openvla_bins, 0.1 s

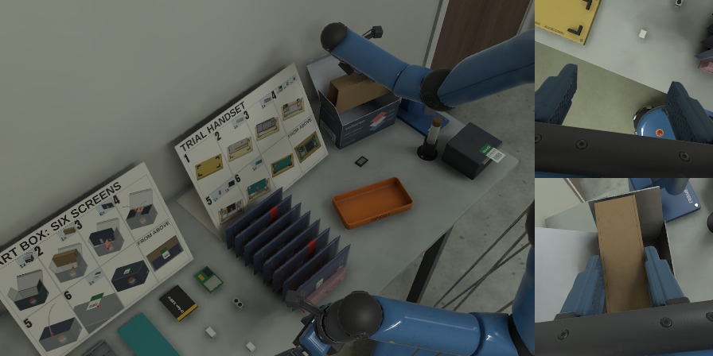R 287 -301 1742, 52 24 82, 51 68 -52, 44. L 55 322 1217, -45 41 79, 56 -56 61, 94. Base. Camera 1390, 0 -61 -79

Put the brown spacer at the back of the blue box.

128 134 134 132 127 128 116 128 128 128 128 128 128 255 128 128 128
